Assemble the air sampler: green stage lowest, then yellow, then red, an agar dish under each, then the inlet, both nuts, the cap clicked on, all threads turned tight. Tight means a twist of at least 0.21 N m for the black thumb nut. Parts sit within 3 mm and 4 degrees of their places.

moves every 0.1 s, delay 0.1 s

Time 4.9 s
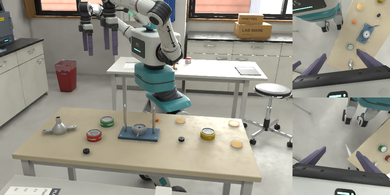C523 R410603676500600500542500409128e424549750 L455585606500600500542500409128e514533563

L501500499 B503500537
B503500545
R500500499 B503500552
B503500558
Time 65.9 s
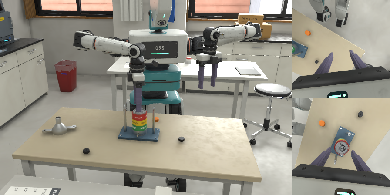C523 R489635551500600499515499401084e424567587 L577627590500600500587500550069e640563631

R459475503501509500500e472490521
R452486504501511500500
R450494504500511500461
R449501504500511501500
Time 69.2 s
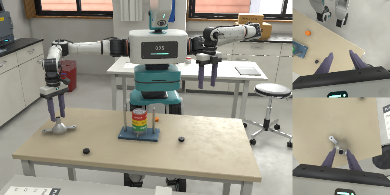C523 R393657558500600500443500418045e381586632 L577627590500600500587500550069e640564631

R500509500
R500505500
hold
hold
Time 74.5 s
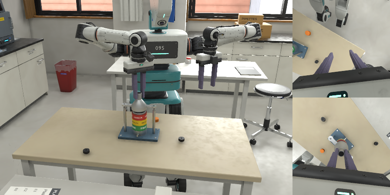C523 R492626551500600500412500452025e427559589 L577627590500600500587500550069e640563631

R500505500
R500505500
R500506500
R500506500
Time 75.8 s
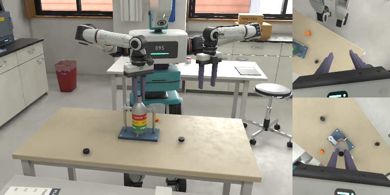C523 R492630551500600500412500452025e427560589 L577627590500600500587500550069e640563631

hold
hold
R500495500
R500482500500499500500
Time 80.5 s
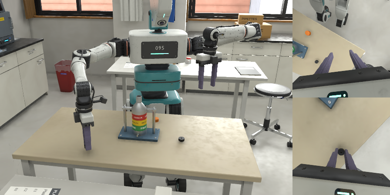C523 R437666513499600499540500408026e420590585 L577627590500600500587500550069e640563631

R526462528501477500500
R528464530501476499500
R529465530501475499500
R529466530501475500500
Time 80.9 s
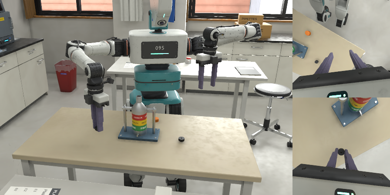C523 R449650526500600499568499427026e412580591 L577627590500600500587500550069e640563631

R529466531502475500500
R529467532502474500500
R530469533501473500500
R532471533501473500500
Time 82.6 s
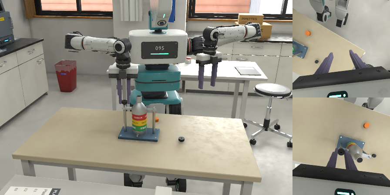C523 R474634554500600500600500498026e411570594 L577627590500600500587500550069e640564631

R500506500
R500505500
R500505500
R500504500
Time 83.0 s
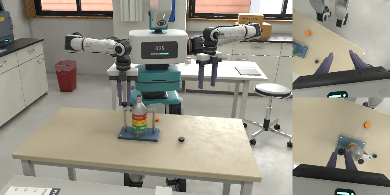C523 R475636554500600500600500498026e411572594 L577627590500600500587500550069e640564631

hold
hold
R500502500500512500500
R500502500500526500500
R500502500500539500500
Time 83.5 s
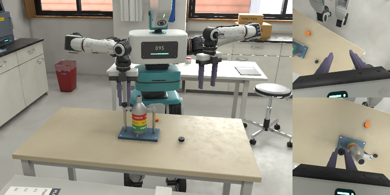C523 R474636554500600500600500491026e411572594 L577627590500600500587500550069e640564631

R500502500500549500500
R500502500500553500500e501494501
R500502500500554500500
R500502500500554500500
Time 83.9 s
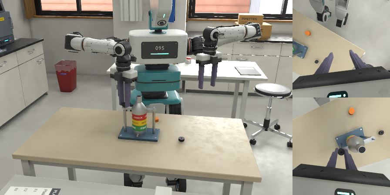C523 R474636554500600500572500431026e411570594 L577627590500600500587500550069e640564631

R500502500500554500500e502493501
R500502500500554500500
R500502500500554500500
R500502500500554500500
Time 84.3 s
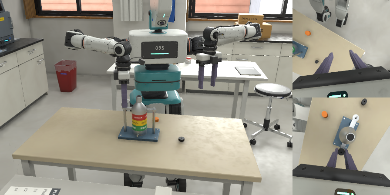C523 R475636554500600500500500400026e412568595 L577627590500600500587500550069e640563631

R500501500500554500500e501493502
R500501500500553500500
R500501500500553500500
R500501500500554500500e502493502
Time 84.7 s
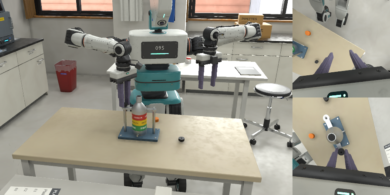C523 R475636553500600500428500430026e412565595 L577627590500600500587500550069e640564631

R500501500500554500500
R500501500500553500500
R500501500500553500500e502492502
R500501500500553500500
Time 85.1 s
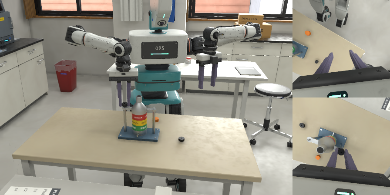C523 R474636553500600500400500503026e413563596 L577627590500600500587500550069e640564631

R500501500500554500500
R500501500500554500500
R500501500500553500500e503490503
R500501500500553500500
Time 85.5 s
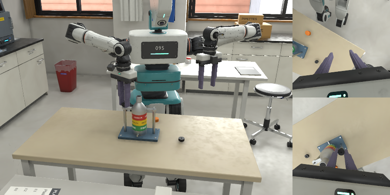C523 R474637553500600500433500575026e414559597 L577627590500600500587500550069e640564631

R500501500500552500500
R500501500500543500500
R500501500500532500500
R500501500500518500500
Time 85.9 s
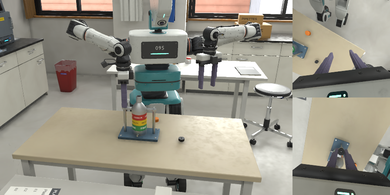C523 R474637554500600500501500600026e415556598 L577627590500600500587500550069e640563631

hold
hold
R500501500500500500510
R500501500500500500509
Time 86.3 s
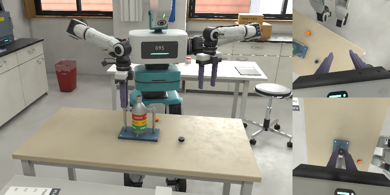C523 R474637554500600500517500599026e416555598 L577627590500600500587500550069e640564631

hold
hold
R500500500500497500500
R500500500500485500500
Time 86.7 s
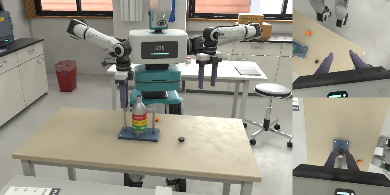C523 R474637554500600500517500599035e416555598 L577627590500600500587500550069e640564631

R500500500500471500500e499502499
R500500500500458500500
R501500500500449500500
R500500500500445500500
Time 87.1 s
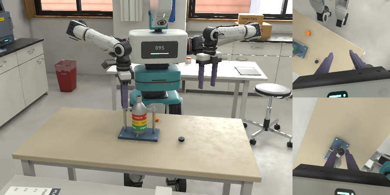C523 R475637554500600500468500595035e415556597 L577627590500600500587500550069e640563631

R500499499500444500500
R500500500500444500500e497507499
R500500500500445499500
R500500500500445500500
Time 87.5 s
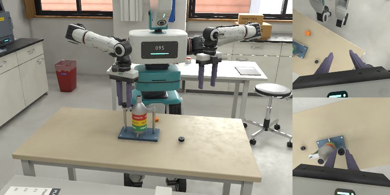C523 R475637554500600500408500539035e414560596 L577627590500600500587500550069e640563631

R500500500500445500500
R500501500500444500500e498505499
R500500500500444500500
R500500500500445500500
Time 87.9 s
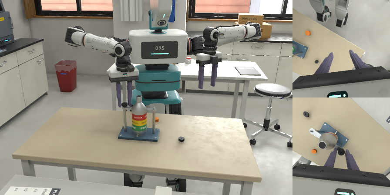C523 R474637554500600500409500458035e412564595 L577627590500600500587500550069e640563631

R500500500500445500500
R500500500500445500500e499505499
R500500500500445500500
R500500500500444500500
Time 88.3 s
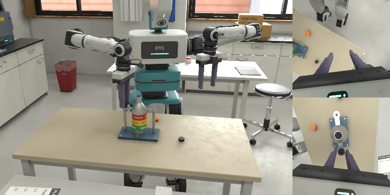C523 R474637554500600500469500405035e412567595 L577627590500600500587500550069e640564631

R500500500501444500500
R500500500501445500500e500505498
R501500500500445500500
R500500500500445500500
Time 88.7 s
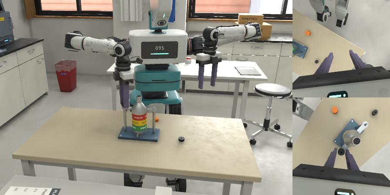C523 R475637554500600500550500413035e411570594 L577627590500600500587500550069e640563631

R500500500500444500500e500503499
R500500500500444500500
R500500500500445500500
R500501500500445500500
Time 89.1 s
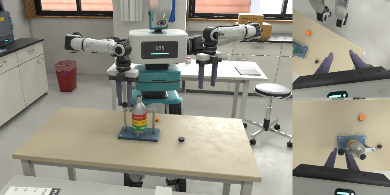C523 R475637554500600500598500479035e411571594 L577627590500600500587500550069e640563631

R500500500500446500500e499503500
R500500500500453500500
R500500500500463500500
R500500500500479500500
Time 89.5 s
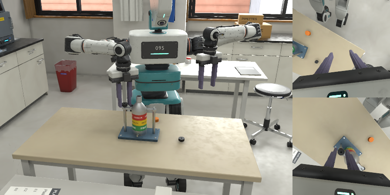C523 R475637554500600500586500551035e411573593 L577627590500600500587500550069e640564631

hold
hold
R500500500500500501478
hold
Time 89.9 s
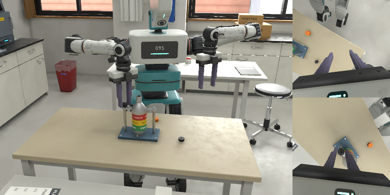C523 R475637554500600500579500561035e411574593 L577627590500600500587500550069e640564631

hold
hold
hold
hold
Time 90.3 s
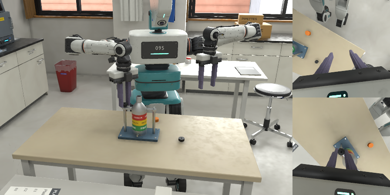C523 R474637553499600500579500561027e411574593 L577627590500600500587500550069e640564631

R500500500500502499500
R500500500500512499500
R500500500500525500500
R500500500500538500500e501494501
R500500500500548500500
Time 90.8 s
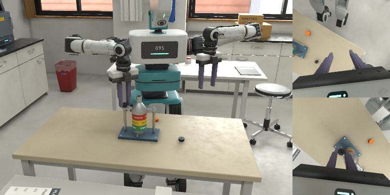C523 R474637553500600500589500545027e411574593 L577627590500600500587500550069e640564631

R500500500500552500500
R500500500500553500500
R500500500500553500500e501494501
R500500500500553500500
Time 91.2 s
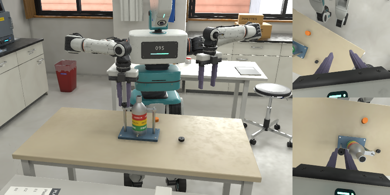C523 R474637553500600500596500472027e411572593 L577627590500600500587500550069e640564631

R500500500500553500500
R501500500500553500500
R501500500500553500500e501492502
R501500500500553500500
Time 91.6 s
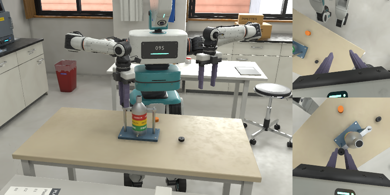C523 R474637553500600500547500412027e411570594 L577627590500600500587500550069e640563631

R501500500500553500500
R501500500500553500500
R501500500500553500500
R501500500500553500500e502492502
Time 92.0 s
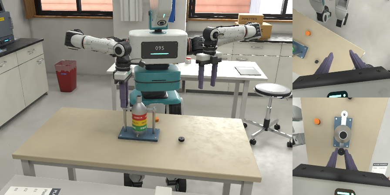C523 R474637554500600500469500405027e412567595 L577627590500600500587500550069e640564631

R501500500500553500500
R500500500500553500500
R500500500500553500500
R500500500500553500500e503491502
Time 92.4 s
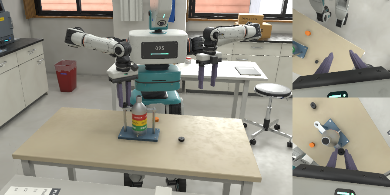C523 R474637554500600500411500455027e412565595 L577627590500600500587500550069e640564631

R500500500500553500500
R500500500500553500500
R500500500500553500500
R500500500500553500500
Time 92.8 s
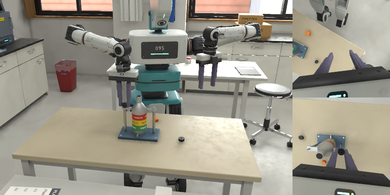C523 R474637554500600500406500533027e413561596 L577627590500600500587500550069e640564631

R500500500500553500500e504490502
R500500500500553500500
R500500500500553500500
R500500500500551500500
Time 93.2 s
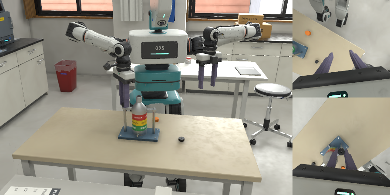C523 R475637554500600500457500590027e414558597 L577627590500600500587500550069e640563631

R500500500500543500500
R500500500500532500500e504492502
R500500500500518500500
hold
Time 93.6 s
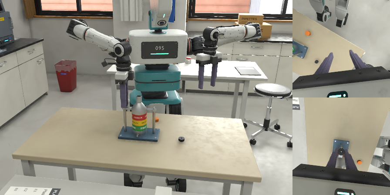C523 R475637553500600500520500598027e416555598 L577627590500600500587500550069e640564631

hold
R500500500500500500510
R500500500500500500508
hold
hold
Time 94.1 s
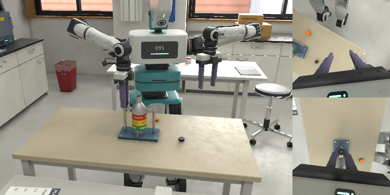C523 R475637553500600500525500597027e416554598 L577627590500600500587500550069e640564631

hold
hold
R500500500500498500500
R500500500500488500500
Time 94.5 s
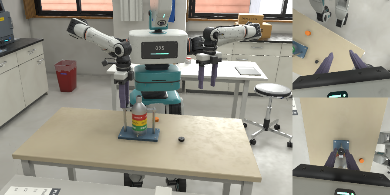C523 R475637554500600500525500597035e416554598 L577627590500600500587500550069e640564631

R500500500500475500500
R500500500500462500500
R500500500500452500500
R500500500500448500500
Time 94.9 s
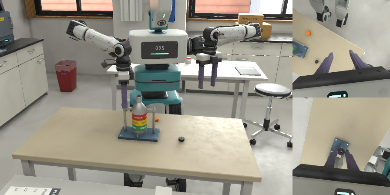C523 R475637554500600500481500598035e415556597 L577627590500600500587500550069e640564631

R500500500500447500500e498506498
R500500500500447500500
R500500500500447500500
R500501500500447500500
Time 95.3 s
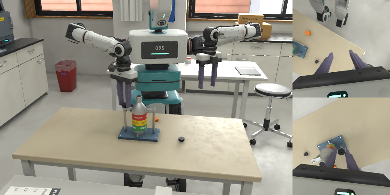C523 R475637554500600500417500555035e414560596 L577627590500600500587500550069e640563631

R500500500500447500500
R500500500500447500500e499504499
R500500500500447500500
R500500500500447500500
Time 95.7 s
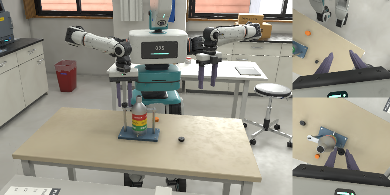C523 R475637553500600500402500479035e413563596 L577627590500600500587500550069e640564631

R500500500500447500500
R500500500500447500500
R500500500500447500500e499504499
R500500500500448500500
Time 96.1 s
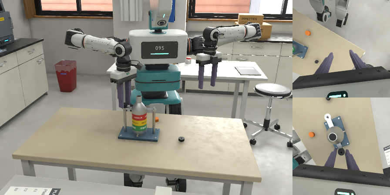C523 R475637554500600500447500415035e412567595 L577627590500600500587500550069e640564631

R500500500500448500500
R500501500500447500500
R500500500500447500500e499505499
R500500500501447500500
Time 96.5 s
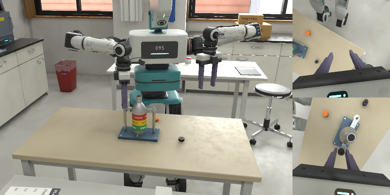C523 R475637554500600500523500403035e411569594 L577627590500600500587500550069e640563631

R500500500501447500500
R500500500500447500500e500503499
R500500500500447500500
R500500500500447500500
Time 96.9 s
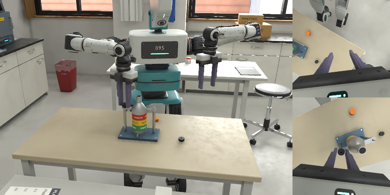C523 R475637553500600500586500449035e411571594 L577627590500600500587500550069e640563631

R500500500500447500500
R500500500500447500500e499503500
R500500500500449500500
R500500500500457500500
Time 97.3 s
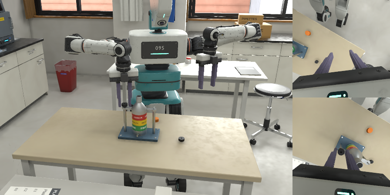C523 R475637554500600500597500525035e411573593 L577627590500600500587500550069e640564631

R500500500500468500500
R500500500500482500500
hold
hold
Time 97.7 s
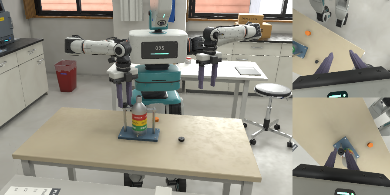C523 R475637554500600500579500561035e411575593 L577627590500600500587500550069e640564631

R500500500500501500478
hold
hold
hold
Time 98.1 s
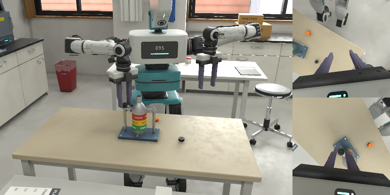C523 R475637553500600500580500561027e411575593 L577627590500600500587500550069e640564631

R500500500
hold
R500500500500502500500
R500500500500512500500
R500500500500524500500e500496501
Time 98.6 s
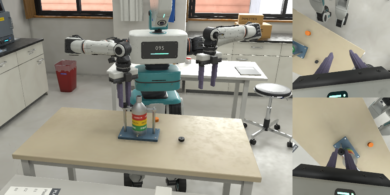C523 R474637553500600500582500558027e411575593 L577627590500600500587500550069e640564631

R500500500500538500500
R500500500500548500500
R500500500500552500500e501494501
R500500500500553500500
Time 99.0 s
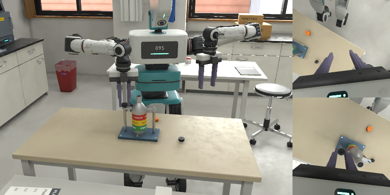C523 R474637553500600500600500501027e411573593 L577627590500600500587500550069e640564631

R500500500500553500500
R500500500500553500500
R500500500500553500500e502493501
R500500500500553500500
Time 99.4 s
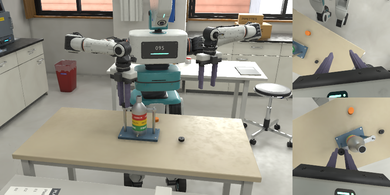C523 R474637553500600500571500429027e411571594 L577627590500600500587500550069e640564631

R501500500500553500500
R501500500500553500500
R501500500500553500500e502493501
R501500500500553500500
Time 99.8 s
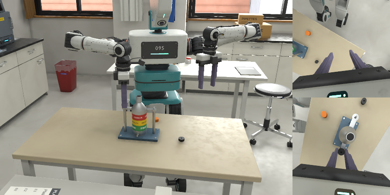C523 R474637554500600500499500400027e411569594 L577627590500600500587500550069e640564631

R500500500500553500500
R501500500500553500500e502493501
R501500500500553500500
R501500500500553500500
